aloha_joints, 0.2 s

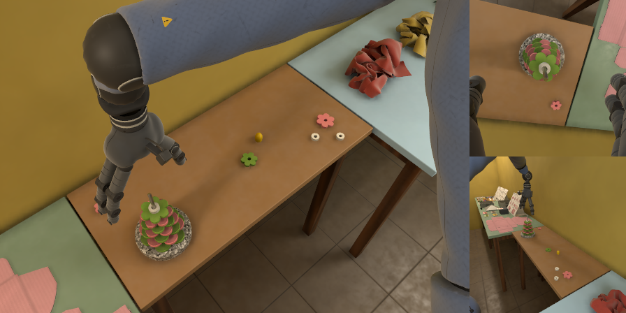R joints -11 127 11 112 -68 34 72, 608 -557 249, 4 7 -100, 57 82 8, 152, tips 0 -92 177, 15 90 178, -15 90 178. Torso joints 546. Base. Camera 378 -192 893, 8 -57 -82, -99 -13 0
[-0.185, 2.217, 0.192, 1.955, -1.185, 0.598, 1.256, 1.00, 0.000, -0.092, 0.177, 0.015, 0.090, 0.178, -0.015, 0.090, 0.178, 0.546, 0.000, 0.000, 0.000]

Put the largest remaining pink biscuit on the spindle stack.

[-0.176, 2.226, 0.193, 1.947, -1.194, 0.614, 1.249, 0.93, 0.000, -0.079, 0.177, 0.015, 0.078, 0.178, -0.015, 0.078, 0.178, 0.546, 0.000, 0.000, 0.000]
